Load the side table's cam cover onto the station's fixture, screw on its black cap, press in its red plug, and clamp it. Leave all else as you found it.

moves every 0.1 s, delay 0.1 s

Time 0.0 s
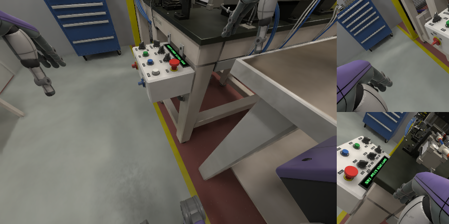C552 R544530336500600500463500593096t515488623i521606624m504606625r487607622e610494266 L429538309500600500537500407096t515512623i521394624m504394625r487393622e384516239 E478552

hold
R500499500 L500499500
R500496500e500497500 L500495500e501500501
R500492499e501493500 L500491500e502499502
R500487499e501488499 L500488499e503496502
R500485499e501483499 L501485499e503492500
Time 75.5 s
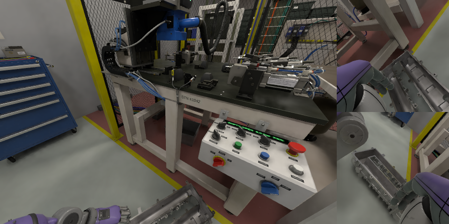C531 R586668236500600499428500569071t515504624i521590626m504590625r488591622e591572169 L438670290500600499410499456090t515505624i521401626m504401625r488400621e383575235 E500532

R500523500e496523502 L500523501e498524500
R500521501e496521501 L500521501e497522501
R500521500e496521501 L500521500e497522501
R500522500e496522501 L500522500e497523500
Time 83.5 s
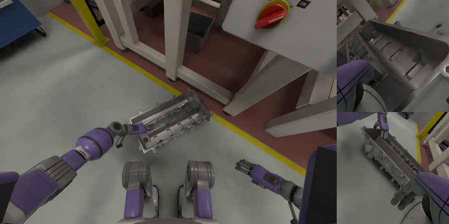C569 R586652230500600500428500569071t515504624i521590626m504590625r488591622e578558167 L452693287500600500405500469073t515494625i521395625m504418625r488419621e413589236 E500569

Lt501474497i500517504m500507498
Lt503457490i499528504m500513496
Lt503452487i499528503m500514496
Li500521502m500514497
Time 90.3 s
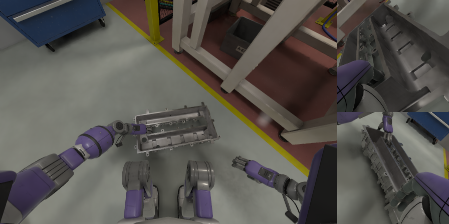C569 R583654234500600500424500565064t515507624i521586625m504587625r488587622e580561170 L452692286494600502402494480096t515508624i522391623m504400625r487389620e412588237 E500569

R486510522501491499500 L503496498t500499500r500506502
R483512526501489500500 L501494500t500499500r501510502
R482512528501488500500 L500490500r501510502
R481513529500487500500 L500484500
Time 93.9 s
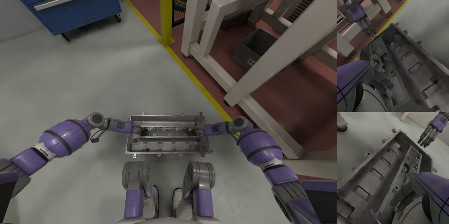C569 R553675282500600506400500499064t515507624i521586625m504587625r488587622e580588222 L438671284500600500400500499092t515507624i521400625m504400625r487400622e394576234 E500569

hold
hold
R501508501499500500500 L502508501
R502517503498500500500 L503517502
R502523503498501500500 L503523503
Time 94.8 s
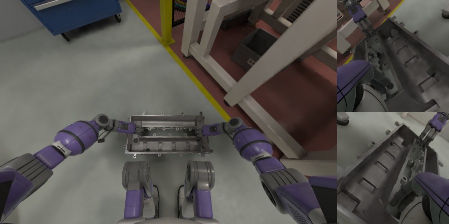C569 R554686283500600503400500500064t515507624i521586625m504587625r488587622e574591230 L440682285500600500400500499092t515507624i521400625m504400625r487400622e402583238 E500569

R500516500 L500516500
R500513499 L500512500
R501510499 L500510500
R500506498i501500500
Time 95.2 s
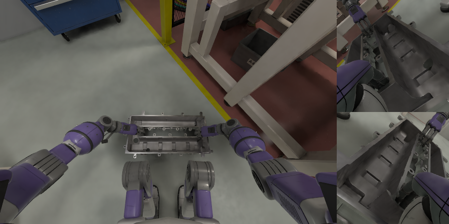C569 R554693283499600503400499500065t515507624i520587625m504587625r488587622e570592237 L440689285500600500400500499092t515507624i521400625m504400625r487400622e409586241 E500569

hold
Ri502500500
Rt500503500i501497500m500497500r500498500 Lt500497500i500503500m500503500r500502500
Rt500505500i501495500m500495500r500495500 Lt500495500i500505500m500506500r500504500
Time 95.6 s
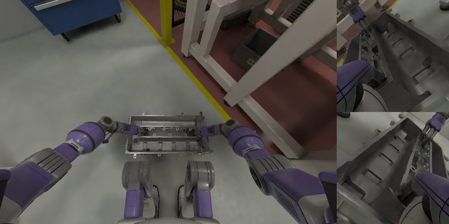C569 R554695283499600503400499501064t515507624i520586625m504587625r488587622e569592238 L440690285500600500400500499092t515506624i521400625m504400625r487400622e410587241 E500569

Rt500505500i501495500m500495500 Li500505500r500504500
Rt500505500i501495500m500495500r500495500 Lt500496500i500505500m500506500r500504500
R501501498t500504500i501495500m500495500r500495500 Lt500496500i500505500m500505500r500504500
Rt500499500i501495500m500495500r500495500 Lt500496500i500505500m500505500r500504500
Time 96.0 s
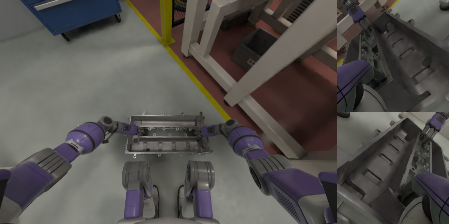C569 R554695283499600503400499501053t515513624i520581625m504580625r488581622e569592238 L440690285500600500400500499078t515501625i521407625m504407625r488405622e410587241 E500569

Ri501495500m500495500r500495500 Lt500496500i500505500m500505500r500504500
Ri501495500m500495500r500495500 Lt500496500i500505500m500505500r500505500
Ri501495500m500495500r500495500 Lt500496500i500505500m500505500r500505500
Rm500495500r500495500 Lt500496500i500505500m500505500r500505500
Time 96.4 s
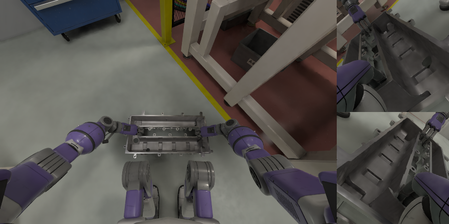C569 R553695283500600503400500501049t515511624i520577625m504574625r488575622e569592238 L440690285500600500400500499067t515496625i521414625m504413625r488411622e410587241 E500569

Ri501496500m499500500r500495500 Lt500496500i500505500m500505500r500505500
Ri501496500m500501500r500499500 Lt500501500i500505500m500505500r500505500
Ri501496500 Lt500492500m500502500r500507500
Ri501496500 Lt501473497i500514499m500506499r500506500
Ri501496500 Lt503455490i499523496m500511498r500506499
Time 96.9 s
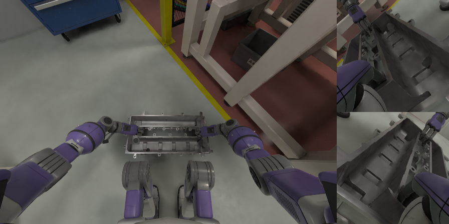C569 R553695283499600503400499501048t515511624i520573625m504574626r488573622e569592238 L440690285500600500400500499061t515494625i521418625m504418625r488418622e410587241 E500569

Ri501496500 Lt504451486i499526494m500513497r500507499
Ri501499500 Lt504450485i499529493m501516496
Rt501520498i500492499m500495499r500497499
Rt503537491i500482495m500489497r500494498
Rt504547484i500473491m500485495r500492498 Lr501508499
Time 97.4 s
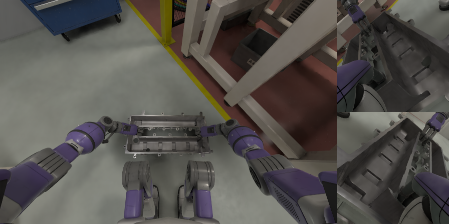C569 R553695283499600503400499501038t517518624i520572625m504572625r488572622e569592238 L439690285500600500400500500058t515491625i520419625m504418625r487418622e410586241 E500569

Ri500475491m500487495
Rt502541483i500472491m501483495
Rt502542482i500471490
Rm501482494
R502501498500499499500
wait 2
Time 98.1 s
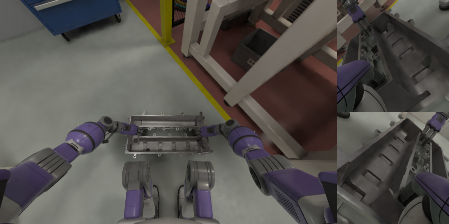C569 R553695283499600503400499501033t518522624i519570625m504570626r487571621e569592238 L439690285500600500400500500058t515491625i521419625m504418625r488418622e410586241 E500569

R501501498 L502501499
R498501498 L505501499
R495501499 L507501499
R493500499 L509501499
R491500499t501544481i501474491m500485495 L511501499i500526494m500513497
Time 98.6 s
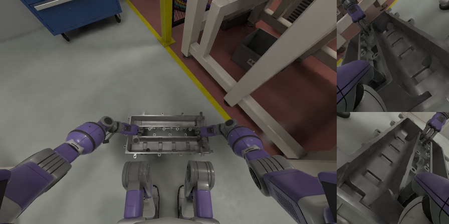C569 R553695283500600503400500501033t518521624i519568625m504569625r488569621e569592238 L440690285499600501400499500058t515493624i520421625m504420625r488420621e410587241 E500569

R489500499 L513501499
R487500499 L515500499i500523495m500510498r500505500
R486498499i500478491m501489495 L517498498i499524494m500511497r500506499
R485496499t502548480i500477490m501488495r500496499 L518497500499501498500
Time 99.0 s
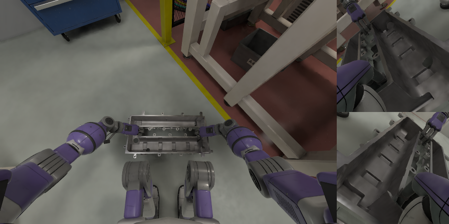C569 R552694283501600503400501501033t518517624i520564625m503565625r488566620e569592237 L441690285498600501400498499058t515497624i521424625m504423624r488423621e410587241 E500569

R485495499 L518495500r500506499
R485493499 L519493500
R485490500t503552480i502480492r500497500 L519491500
R484488501 L519488502
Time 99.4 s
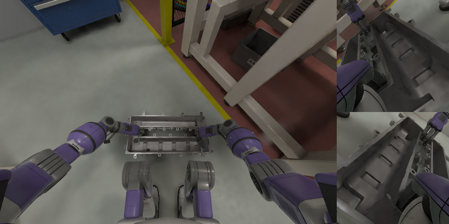C569 R551694282501600503400501501033t517512625i518560623m504561623r488563620e569592235 L442690284499600500400499500058t515498624i520425625m504425624r487424621e410586240 E500569

R483486502 L519485503r500506499
R483484503i499484492r500497500 L519484504
R483483503 L519484504
R483484504 L519485505
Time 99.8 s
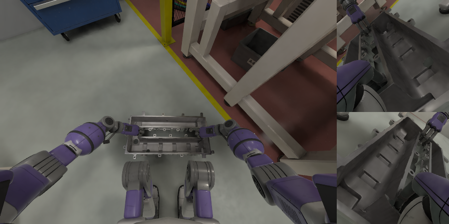C569 R551692281500600502400500501033t520510625i521558623m504559623r488560620e570592233 L442688283499600499400499500058t516498624i521426625m504425624r487425621e408586239 E500569

R483485504t501556479m500495498r500497499 L519486504
R483486504 L519487503
R482486504 L519488503
L519489503
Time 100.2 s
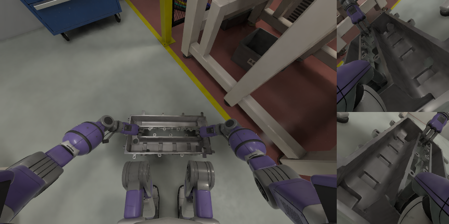C569 R551690282500600502400500501033t520509625i520557623m504558622r488558620e571592231 L442685283499600499400499500058t516499624i521426625m504425624r487425621e406585238 E500569

R483489503
hold
hold
hold
R482488504 L519489504e503502494
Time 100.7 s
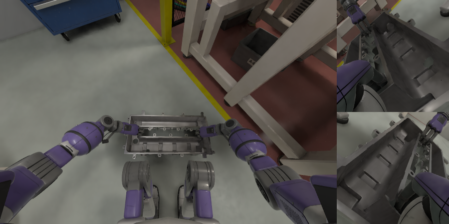C569 R551689281500600502400500501033t520509625i520557622m504558622r488558620e572592230 L442685283499600499400499500058t516499624i521426625m504426624r487425621e406584238 E500569

R482483504e500496493 L519484503e509503487
R483478503e501491492 L519479503e512500483
R483476503e501490492 L518478504e512499485
R482480504e501494493 L518482505e510501488
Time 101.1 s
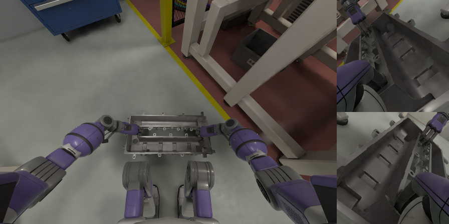C569 R551689282500600502400500500033t520509625i520557622m504558622r488558620e572592230 L442684283500600499400500500058t516499624i521427625m504426624r487426621e408587235 E500569

Le507502492
hold
hold
hold
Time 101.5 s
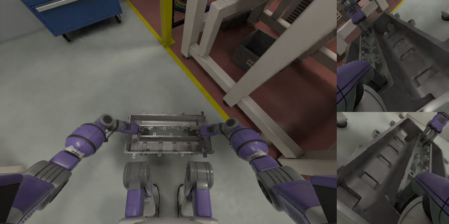C569 R551688282500600502400500501033t520509625i520557622m504558622r488558620e573591230 L442683284500600499400500501058t516499624i521427625m504426624r487426621e411588233 E500569

L518490503
R483486506 L518488504
R483482507 L518484506
R483479509 L518481508
R483477509 L517478509
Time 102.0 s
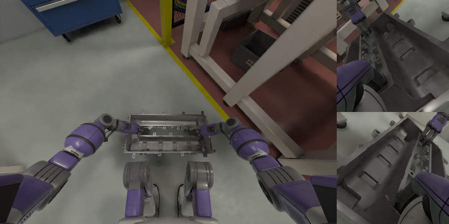C569 R551686283500600502400500501033t520509625i520557622m504558622r488558620e574591230 L443682285500600499400500501058t516499624i521427625m504426624r487426621e410588233 E500569

R483474510 L517475509
R482471511 L517472510
R482468513 L517470512
R483467513 L518469512
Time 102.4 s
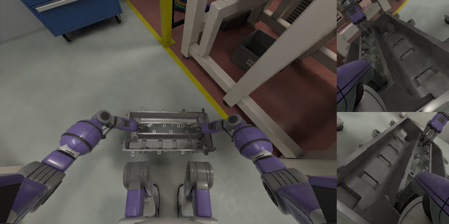C569 R551680286500600502400500501033t520509625i520557622m504558622r488558620e576590229 L442676287499600499400499501058t516499624i521427625m504426624r487426621e407586232 E500569

R483468511 L518470512
R483471510 L517473510
R483474508 L517476508
R483476508 L517478507
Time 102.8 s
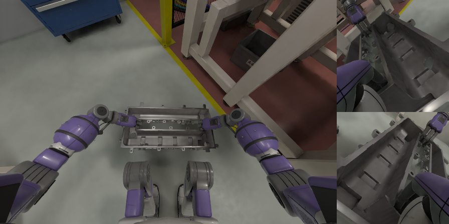C569 R551672289500600502400500501033t520509625i520557622m504558622r488558620e579589228 L442668291500600499400500500058t516499624i521427625m504426624r487426621e404584233 E500569

R483479506 L517481506
R483482505 L517484505
hold
hold
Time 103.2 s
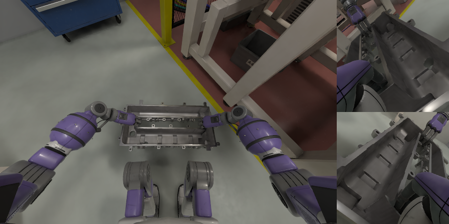C569 R551668291500600502400500501033t520509625i520557622m504558622r488558620e580588228 L442664293500600499400500500058t516499624i521427625m504426624r487426621e403583233 E500569

hold
R482486503 L516488502
R480484503 L514486502
R478480502 L511483502
R476477502 L509480502
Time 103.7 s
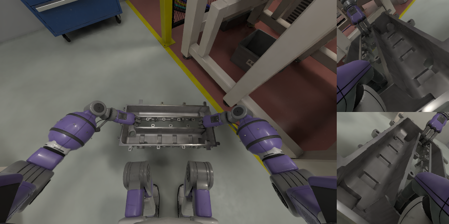C569 R550667291500600502400500501033t520509625i520557622m504558622r488558620e581588228 L442663293500600499400500500058t516499624i521427625m504426624r487426621e402583233 E500569

R474475502 L507476502
R472472502 L504474502
R470469501 L500471502
R469466501 L498469502
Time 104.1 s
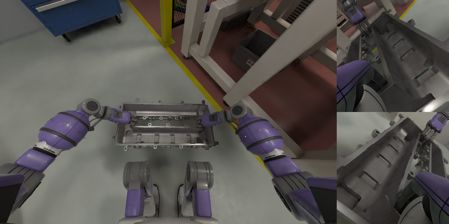C569 R546662291500600502400500501033t519509625i520557622m504558622r488558620e581588227 L438657293500600499400500500058t516499624i521427625m504426624r487426621e399580232 E500569

R470466501 L496468502
R473467501 L497470501
R475470501 L498473501
R478472501 L500475501
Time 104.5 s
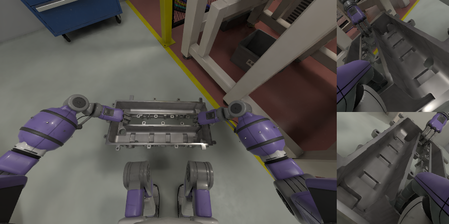C569 R540653291500600502400500500033t520509625i520557622m504558622r488558620e582587225 L431649293500600499400500500058t516499624i521426625m504426624r487426621e393576230 E500569

R480476501 L502478502
R482479501 L505482501
R483481501 L507484502
R485483501
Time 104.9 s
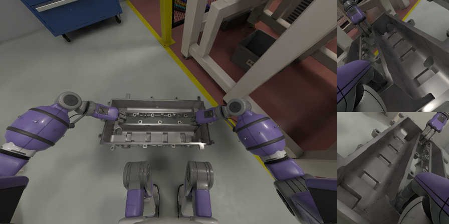C569 R536649291500600502400500501033t519510625i520557622m504558623r488559620e582587225 L428644293500600499400500500058t516499624i521426625m504426624r487426621e390573229 E500569

hold
hold
R487487501
R486487501 L513490501
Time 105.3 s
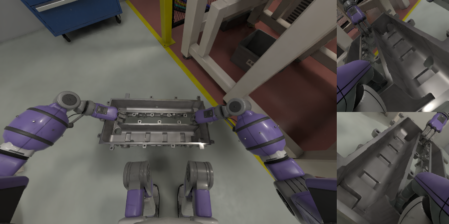C569 R536648291500600502400500501033t519510625i520557622m504558623r488558620e582587225 L428644293500600499400500500058t516499624i521426625m504426624r487426621e389572229 E500569

R485487501
L514490501
R484486501
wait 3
R485485500 L514489501
R485482500e501496503 L515486501e500497499
R485477500e504490505 L515481501e500493499
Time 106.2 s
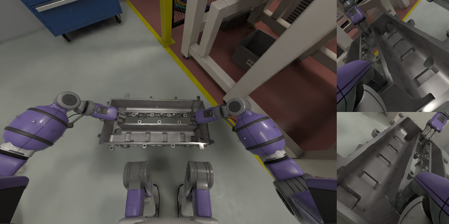C569 R536649291500600502400500501033t519509625i520557622m504558623r488558620e582587225 L427644293500600499400500500058t516499624i521427625m504426624r487426621e389572229 E500569

R484471501e505484506 L514474502e500487498
R484465501e504480505 L514469502e500483498
R484460501e504477505 L514464502e500479498
R485457500e504476505 L514461501e499477497
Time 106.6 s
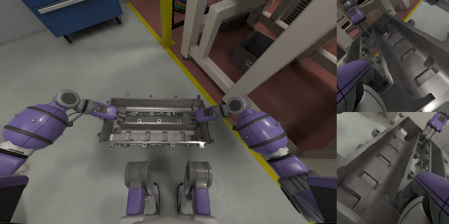C569 R536647293500600502400500501033t519509625i520557622m504558623r488558620e585586227 L428642294500600499400500500058t516499624i521427625m504426624r487426621e389572230 E500569

R484460501502499500500e501477504 L514463502502500500500e500478498
R485464501e499478504 L514467502e502480498
R485464501e498478504 L514468502e503480498
R484465500e497477504 L514469502e504480499
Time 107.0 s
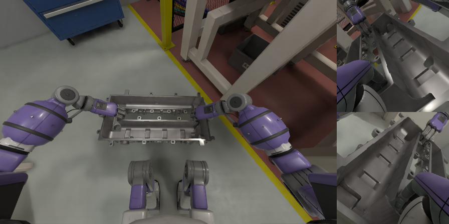C569 R536646296500600503400500501033t519509625i520557622m504558623r488558620e587585231 L428641297499600500400499500058t516499624i521427625m504426624r487426621e389572232 E500569

R484465500e497477504 L514469502e504479499
R485464500e497477504 L514468502e503479499
R485465501e497477504 L514469501e503479498
R484465501e496477504 L514469501e504479498
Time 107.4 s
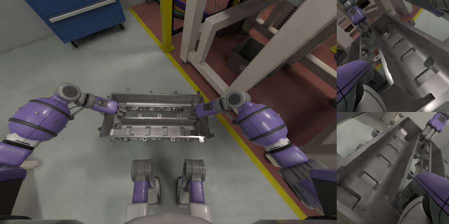C569 R536647299500600503400500501033t519509625i520557622m504558623r488558620e587585234 L428641301500600500400500500058t516499624i521427625m504426624r487426621e391574235 E500569

R484465501e496477504 L514469501e504479498
R484464500e496476503 L514468502e504479499
R485466500e496477503 L514470502e505479499
R484466500e496477503 L514470502e504479499
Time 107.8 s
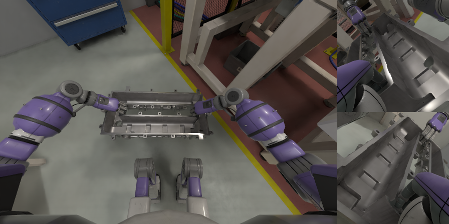C569 R536648303500600503400500501033t519509625i520557622m504558623r488558620e586585238 L428643304500600500400500500058t516499624i521427625m504426624r487426621e392575239 E500569

R484466500e496477504 L514470501e504480499
R484465501e496477504 L514469502e504479499
R484467500e496478504 L514471501e505480499
R484469500e495478504 L514473501e505481499
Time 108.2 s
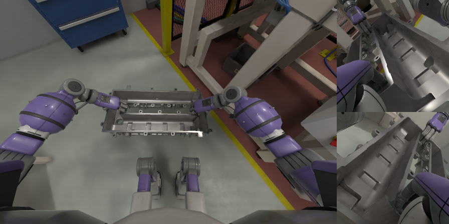C569 R536650306500600503400500501033t519509625i520557622m504558623r488558620e586585241 L428644307499600500400499500058t516499624i521427625m504426624r487426621e394576242 E500569

R484472500e494479504 L514476501e507482500
R485478500500499500500e495485504 L514481501e506488500
hold
L514490500500499500500
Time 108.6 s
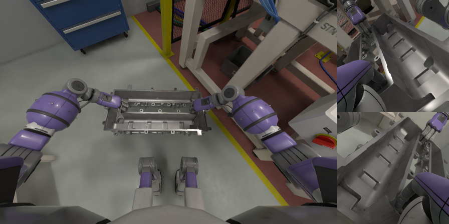C569 R536653308499600502400499501033t519509625i520557622m504558623r488558620e584585244 L428648310500600500400500500058t516499624i521427625m504426624r487426621e396578244 E500569

hold
hold
L514490503502500499500
hold
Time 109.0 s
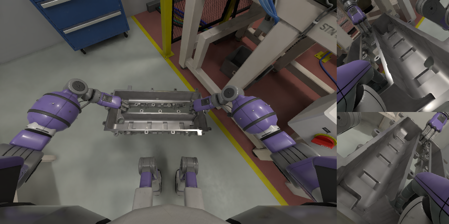C569 R536653308499600502400499500033t519509625i520557622m504558623r488558620e584585244 L428648309499600498400499500058t516499624i521427625m504426624r487426621e396578244 E500569

R483485501
R482485501 L515489503
hold
L516489502
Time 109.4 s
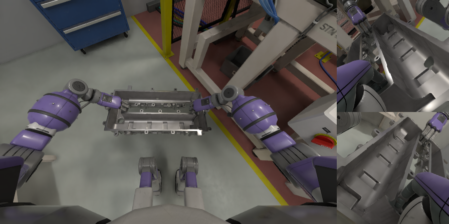C569 R536653308500600502400500500033t519509625i520557622m504558623r488558620e584585244 L428648309500600499400500500058t516499624i521427625m504426624r487426621e397579244 E500569

R482485501
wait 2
R482484501 L516488502
R482480501e498496503 L516485503e501497500
R482475502e498491503 L516480503e502492500
R482470502e497485503 L516474503502500500500e503487500
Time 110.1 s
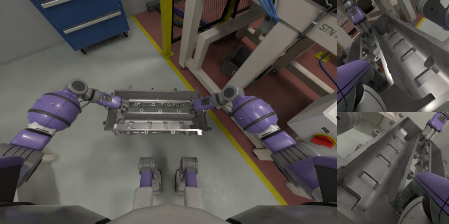C569 R536653308500600502400500500033t519509625i520557622m504558622r488558620e584586244 L428648310500600499400500500058t516499624i521427625m504426624r487426621e396579244 E500569

R482467502e497482503 L516470503e503483499
R482463502502499500500e497479502 L516466503e502480499
R482460502e498478502 L516464502e501480499
R482458501e499478502 L516463502e501479498
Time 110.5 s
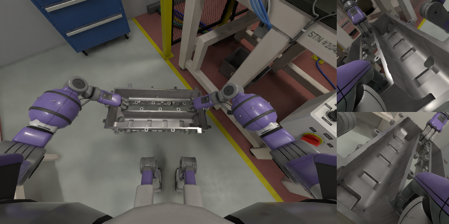C569 R536652311499600503400499500033t519509625i520557622m504558622r488558620e584586247 L428647312500600499400500500058t516499624i521427625m504426624r487426621e397580246 E500569

R482462501e498479503 L516467502e502481499
R482465501e497480503 L516470502e503482499
R482465501e497481503 L516470502e503482499
R482465501e497480503 L516469502e502481499
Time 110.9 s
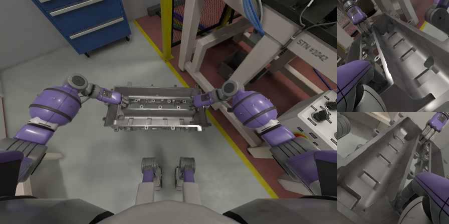C569 R536651313499600503400499500033t519509625i520557622m504558622r488558620e585586249 L428646314500600499400500500058t516499624i521427625m504426624r487426621e397580248 E500569

R482465500e497480503 L516469502e502481499
R482465500e497480502 L516469502e502481499
R482463501e497480502 L516468502e502481499
R482464501e497480503 L516468502502500500500e502481499
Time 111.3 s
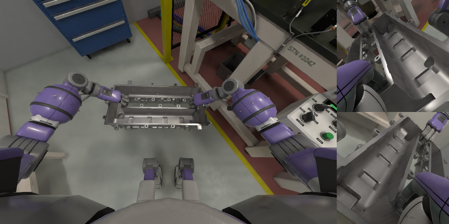C569 R536651315499600503400499500033t519509625i520557622m504558622r488558620e584586250 L428645316500600499400500500058t516499624i521427625m504426624r487426621e398580250 E500569

R482462501e497479503 L515467502e502480499
R482464500e497479503 L515468502e502480500
R482463501e497479503 L516467502e502479500
R482464501e496479503 L516468502e503480500
